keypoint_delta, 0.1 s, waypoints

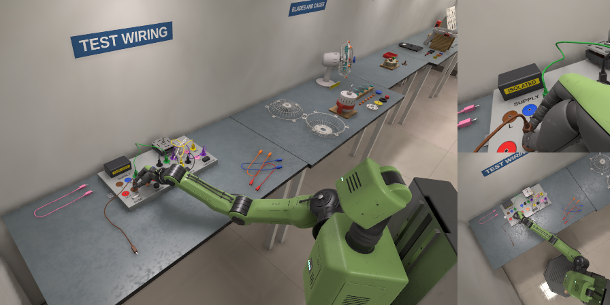R -307 898 920, -70 69 -18, -25 0 97, 0, tips 16 37 124, 16 58 125, 7 46 63, -10 43 56. Base. Camera 957, 5 61 79, 100 -9 0

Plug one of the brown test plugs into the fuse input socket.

R499502499500501502500500502t502524490i504477490m500500500r500500500 B500500500
